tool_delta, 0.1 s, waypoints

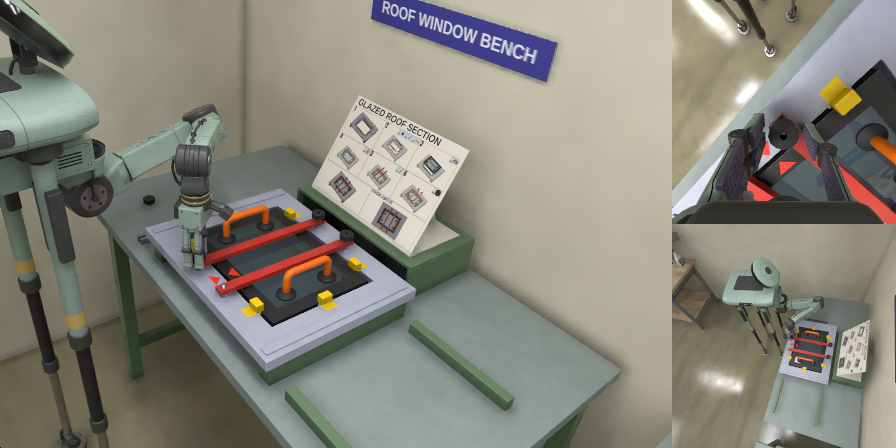R -258 823 1131, 0 100 0, 15 0 99, 48. Base. Camera 953, 5 53 85, 100 -8 0

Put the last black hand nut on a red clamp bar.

R500500480500500499500 B500500500
